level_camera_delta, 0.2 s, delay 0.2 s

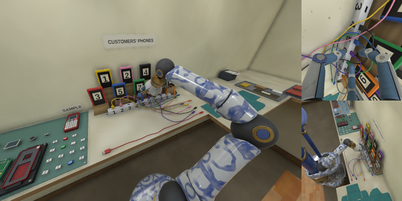R -13 323 515, -27 81 52, -17 -57 80, 40, tips 0 -26 147, 23 13 147, -27 16 147. Base. Head -26 35. Camera 417, 0 57 82, 100 0 0

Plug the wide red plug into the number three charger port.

R464491420458533500496t500500499i500499500m504498500 B500500500
